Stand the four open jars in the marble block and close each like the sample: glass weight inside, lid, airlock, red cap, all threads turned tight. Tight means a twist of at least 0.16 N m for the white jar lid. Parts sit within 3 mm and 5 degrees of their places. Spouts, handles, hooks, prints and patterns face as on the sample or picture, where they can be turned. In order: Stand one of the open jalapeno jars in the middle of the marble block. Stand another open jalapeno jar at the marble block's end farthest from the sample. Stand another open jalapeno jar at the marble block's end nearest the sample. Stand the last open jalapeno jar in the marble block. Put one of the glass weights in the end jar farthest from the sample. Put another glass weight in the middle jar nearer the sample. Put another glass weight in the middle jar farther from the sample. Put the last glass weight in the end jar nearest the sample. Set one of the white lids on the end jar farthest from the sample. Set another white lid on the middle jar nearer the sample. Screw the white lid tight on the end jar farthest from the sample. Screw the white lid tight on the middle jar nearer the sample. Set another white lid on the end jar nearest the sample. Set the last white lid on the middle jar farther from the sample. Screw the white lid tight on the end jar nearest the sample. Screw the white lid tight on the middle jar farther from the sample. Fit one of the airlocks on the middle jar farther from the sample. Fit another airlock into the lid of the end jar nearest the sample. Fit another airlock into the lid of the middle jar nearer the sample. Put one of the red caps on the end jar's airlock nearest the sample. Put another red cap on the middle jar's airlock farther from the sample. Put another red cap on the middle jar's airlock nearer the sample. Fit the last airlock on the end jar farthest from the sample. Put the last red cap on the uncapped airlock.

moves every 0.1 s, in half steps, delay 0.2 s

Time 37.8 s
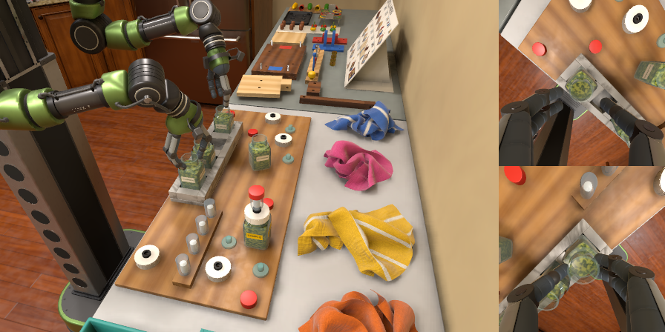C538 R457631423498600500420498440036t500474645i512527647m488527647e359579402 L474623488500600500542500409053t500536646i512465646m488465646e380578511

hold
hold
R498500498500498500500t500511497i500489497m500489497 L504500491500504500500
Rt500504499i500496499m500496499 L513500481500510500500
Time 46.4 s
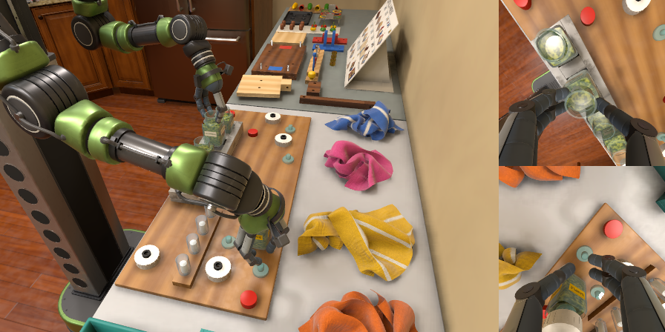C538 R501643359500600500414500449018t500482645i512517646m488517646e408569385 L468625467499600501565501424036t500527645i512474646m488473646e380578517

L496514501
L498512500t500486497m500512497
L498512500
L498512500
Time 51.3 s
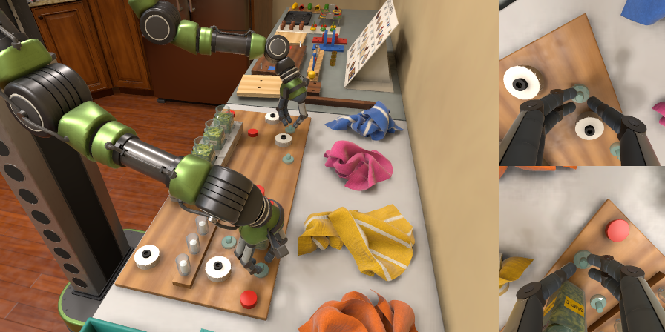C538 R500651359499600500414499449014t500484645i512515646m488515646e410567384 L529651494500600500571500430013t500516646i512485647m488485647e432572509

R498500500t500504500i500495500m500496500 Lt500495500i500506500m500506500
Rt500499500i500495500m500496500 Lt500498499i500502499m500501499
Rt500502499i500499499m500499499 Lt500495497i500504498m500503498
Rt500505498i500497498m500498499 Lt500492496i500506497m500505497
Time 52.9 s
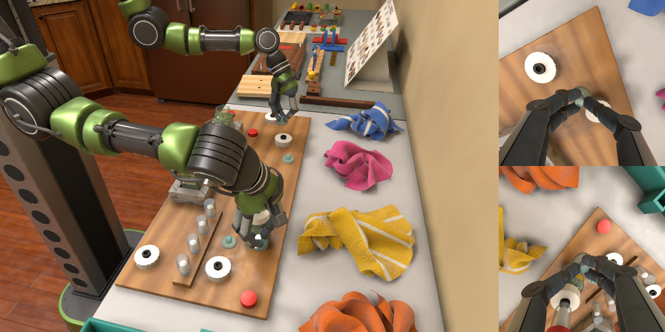C538 R498625360500600499414500449002t500490644i512509646m488511646e403571387 L519641493500600501571501430002t500510645i512491647m488491646e418577509

R388472581500490502500 L415450492
R383492590498490502500 L416450490502500502500
R389502599498490502500 L416450490503500504500
R397506608499490504500 L416450490
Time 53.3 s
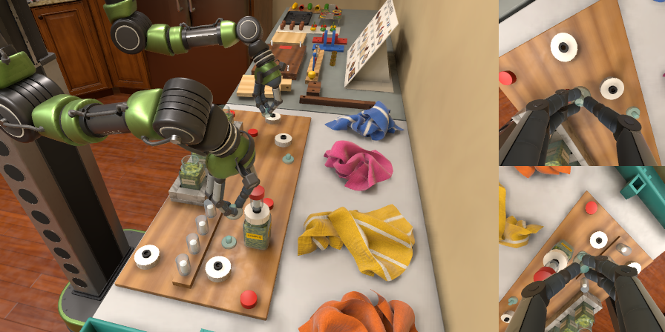C538 R485617369500600499416499446002t500490644i512509646m488511646e392576393 L507634491500600501571501430002t500510645i512491647m488491646e408579509

R409508616501488504500 L416450490
R423508625501488504500 L419452492
R439508632500488502500 L421456491500500502500
R454508640498488502500 L423462493
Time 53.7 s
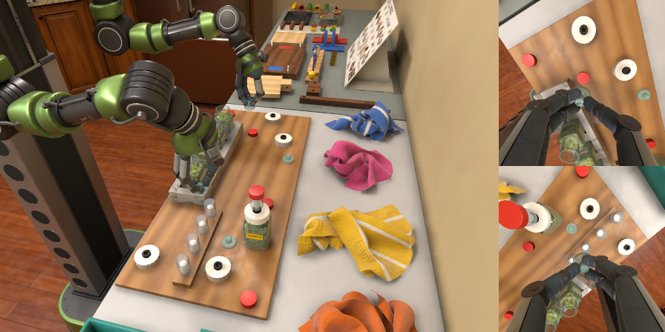C538 R468617386498600498419498441002t500490644i512509646m488511646e374579401 L494626490499600502571503430002t500510645i512491647m488491646e396580510

R471508642498488502500 L431474491503500504500
R486508645500488502500 L440488494
R499508647500490502500 L452504493
R508508645500490502500 L465518497
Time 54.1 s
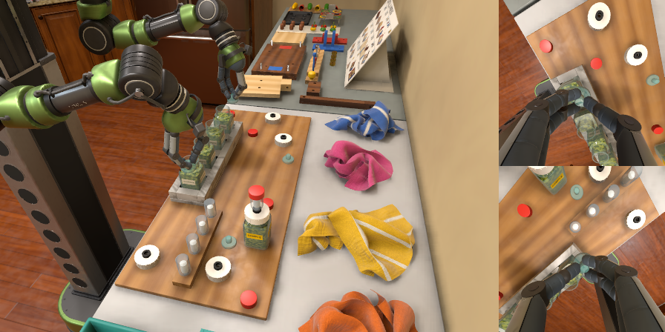C538 R460619409497600497424496435002t500490644i512509646m488511646e364580403 L481620489498600503571503430002t500510645i512491647m488491646e386579511

R513510636500490500500 L477524498
R514512620502492500500 L488524500
R512514593502494500500 L494516499
R509516564502496500500
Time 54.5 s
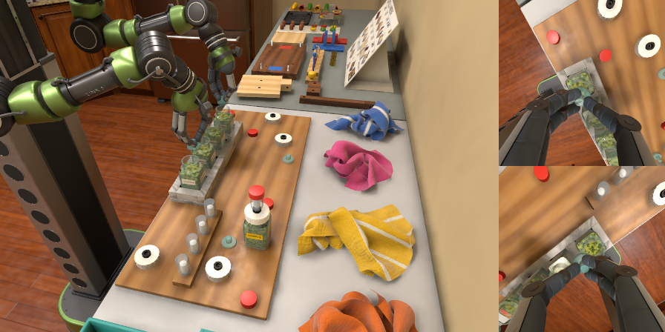C538 R461620434496600496428494431002t500490644i512509646m488511646e369580403 L475622488497600504571505430002t500510645i512491647m488491646e379578513

R503516536 L496502499
hold
hold
R498500500
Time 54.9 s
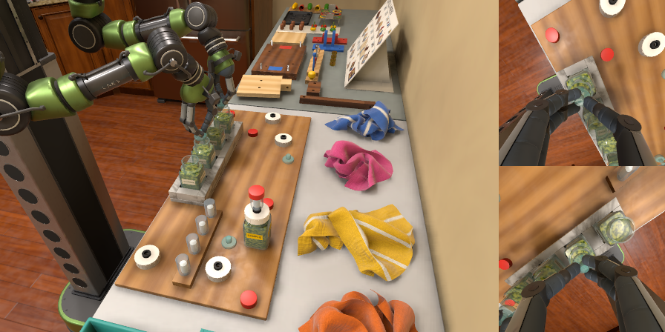C538 R463623445496600496430494429002t500490644i512509646m488511646e372579405 L474624488497600503571505430002t500510645i512491647m488491646e379578513

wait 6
R498500498 L498498498
hold
hold
hold
R498498498
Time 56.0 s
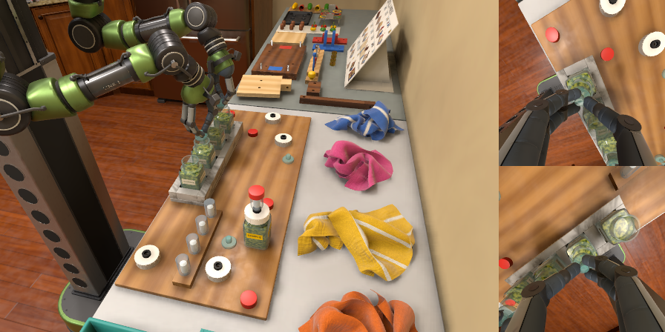C538 R463624445496600496430495429002t500490644i512509646m488511646e372579405 L474624487497600503571505430002t500510645i512491647m488491646e379578513

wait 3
R498500500 L498502500
R498504500 L498504500
R498508500 L498508502
R498512498 L498512502
R498514498 L498514500
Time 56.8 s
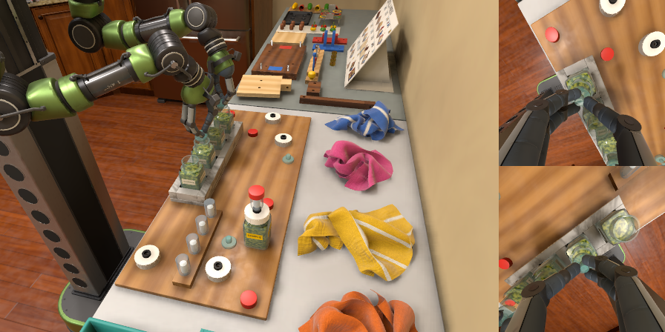C538 R463624445496600496430495429002t500490644i512509646m488511646e372580405 L474624487497600503571505430002t500510645i512491647m488491646e379578513

R498514498 L498514500
R498514500 L498514498
R496514501 L498514500
R496514501 L498512500
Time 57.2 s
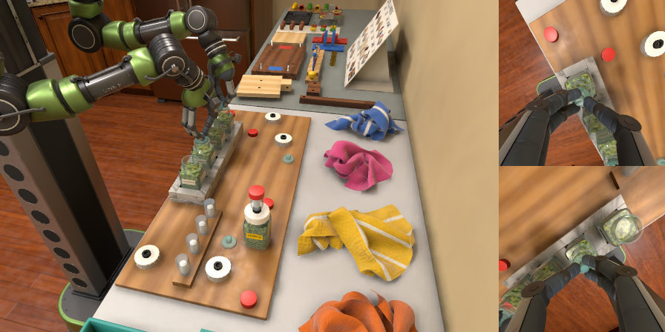C538 R463626445496600496430495429002t500490644i512509646m488511646e372580405 L474626488497600503571505430002t500510645i512491647m488491646e379578513

L498508500
hold
hold
hold
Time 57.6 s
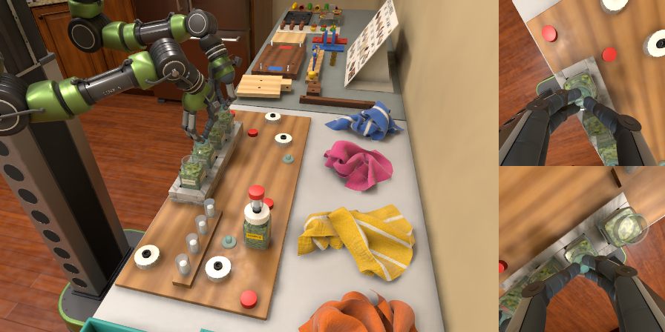C538 R463629445496600496430495429002t500490644i512509646m488511646e372580405 L474628488497600504571505430002t500510645i512491647m488491646e379578513

Rt500506498i500495498
R498498498500498500500t500503499i500498499m500497499 Lt500495498i500504498m500503498
Rt500498501i500503500m500501500 L498498498500502500500t500501499i500498499m500498499
R500496498t500495501i500506500m500504500 L498496498t500505500i500495499m500495500
R500482498t500494501i500506500m500504500 L500486498500500500500t500506501i500495500m500495501
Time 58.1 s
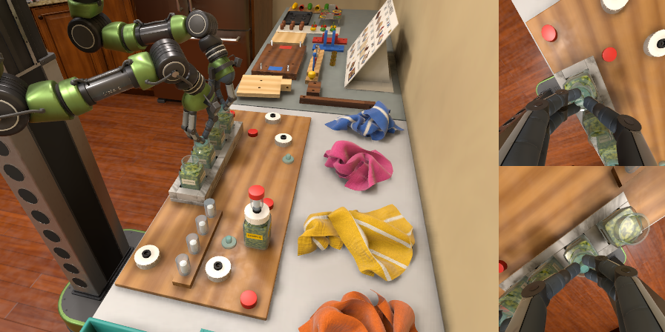C538 R462629445496600496430495429003t500490644i512509646m488511646e372580404 L474629488497600503571505430002t500510645i512490647m488491646e379578513

R502464491t500494501i500507501m500505501 L504472497t500507501i500494501m500494501
R506450470500498500500t500495501i500506501m500504501 L512462489500500500500t500507501m500495501
R514446446502494500500t500497500i500503500m500503500 L525460481500504500500t500503500i500497500m500497500
R522458416502488500500i500501500 L544474467498508498500i500499500
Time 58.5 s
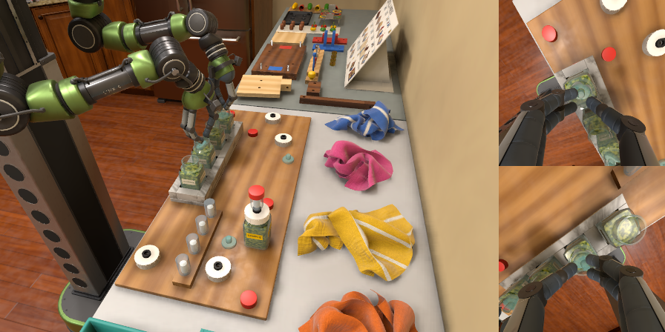C538 R463625444496600496430495428015t500483646i512516646m488515647e372580405 L475626487497600503571505430015t500517645i512484647m488485647e380578513

R530476392502484498500 L562492455498510498500
R535494377502482498500 L575514446498512498500
R536506371502480498500 L582528441498512498500
R536512371502480498500 L584536439498512498500
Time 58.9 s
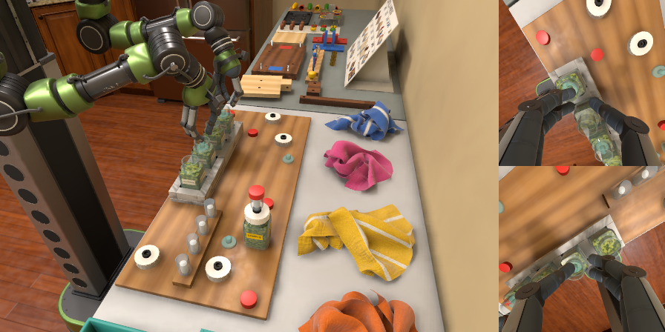C538 R467619431497600497435496424019t500481646i512518647m488517646e374579404 L482623482497600503568504427019t500519645i512483647m488483647e390579511

R536514371502480498500 L584540439498514498500
R536514371502480498500 L584540441497514496500
R536516371502480498500 L584542441497514496500
R534520373502480500500 L584542441497512496500
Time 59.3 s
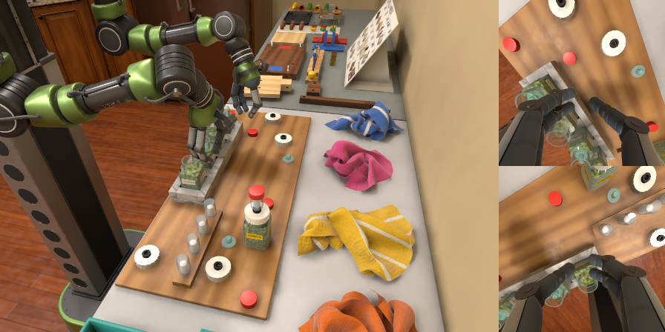C538 R472621412498600498443498418019t500481646i512518647m488518646e378579403 L495628473497600502564503423019t500519645i512483647m488483647e401579508

R535530377500482500500 L582542441497512496500
R530550392500484498500 L579538446497512496500
R523570412500486498500 L571536449498512498500
R514580438 L561530457498510498500
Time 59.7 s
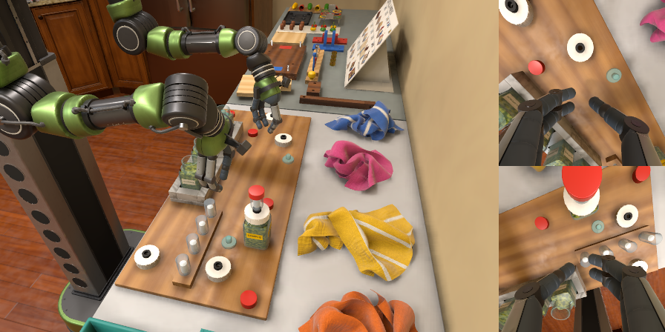C538 R479624392499600500453499412019t500481646i512518647m488518646e387577398 L509635464499600501558502418019t500519645i512483647m488483647e417577503

R507578464 L548524464498508498500
R503562483500498500500 L536516475
R499544494 L523510483500504498500
R500524498 L513504491
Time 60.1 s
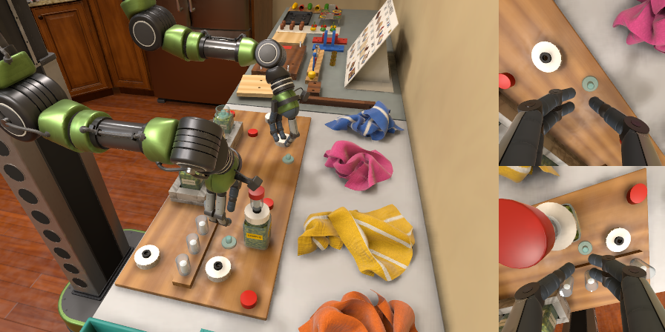C538 R482637379500600500458500409019t500481646i512518647m488518646e394575393 L520641456499600500552501415019t500519645i512483647m488483647e429572498

L505502497500502498500
R498502500
hold
hold
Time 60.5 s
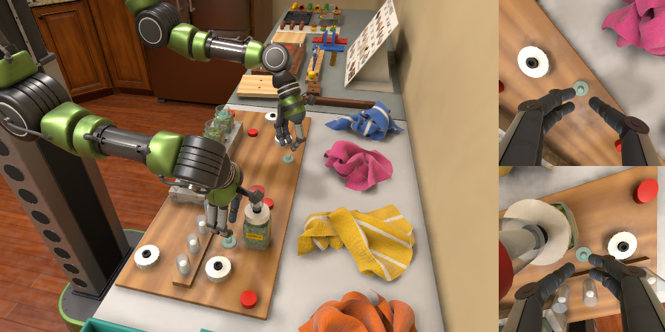C538 R482642378499600500458500409019t500481646i512518647m488518646e395575393 L523642454500600500551500414019t500519645i512483647m488483647e434570497

hold
hold
R498498502 L496498503
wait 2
R498498502
hold
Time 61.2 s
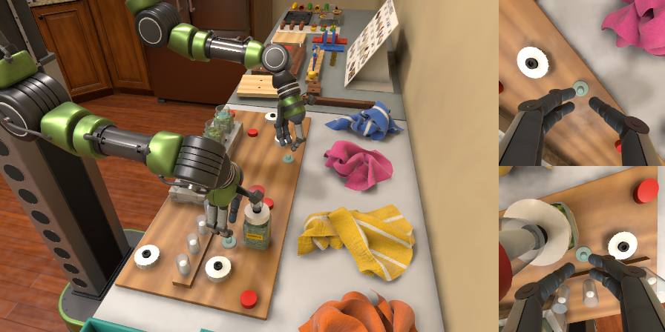C538 R482642378500600500458500409019t500481646i512518647m488518646e395575393 L523643454500600500551500414019t500519645i512483647m488483647e433571497

hold
R498514500500500498500 L498514500
R496532501 L498530498
R496546501 L498544498
R496548501t500504500i500496500m500496500 L498546498t500496500i500505500m500504500
R498538500t500505500i500495500m500495500 L498540500t500495500m500505500
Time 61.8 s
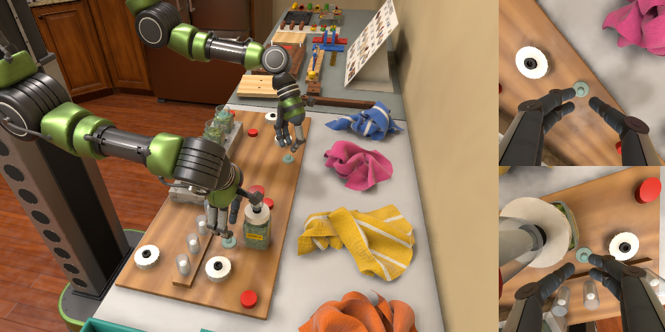C538 R482644379500600500458500409019t500481646i512518647m488518646e395575393 L523645454500600500551500414019t500519645i512483647m488483647e434570497

R498528500t500505500i500495500 L498528500t500495500i500505500m500505500
Rt500505500i500495500m500495500 L498516500t500495500i500506500m500505500
R498506500t500505500i500495500m500495500 L498506500t500495500i500505500m500505500
Rt500505500i500495500m500495500 Lt500495500i500506500m500505500
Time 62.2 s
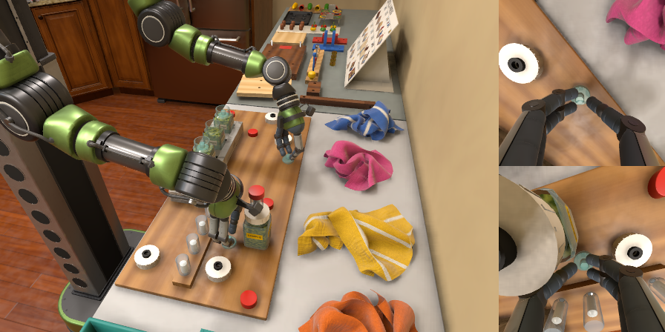C538 R482652379500600500458500409010t500486646i512513647m488513647e396575392 L523652453500600500551500414009t500514645i512487647m488487647e436569496

Rt500501500i500499500m500499500 Lt500499499i500502499m500501499
Rt500504498i500497499m500498499 Lt500496498i500504498m500503498
Rt500507496i500495497m500495497 Lt500493496i500506496m500505497
Rt500509496i500493497m500494497 Lt500491496i500507497m500506497
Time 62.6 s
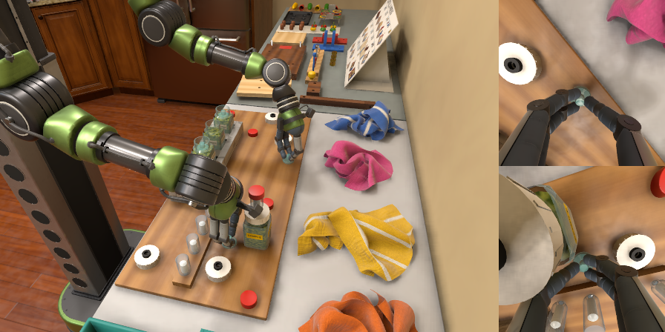C538 R482652379500600500458500409005t500488646i512511647m488511647e396574392 L523652453500600500551500414005t500512646i512490647m488490647e436569496

Lt500492497m500506498
R496488503m500494498 L495488503
R496468503 L489470504
R496436503 L471446508
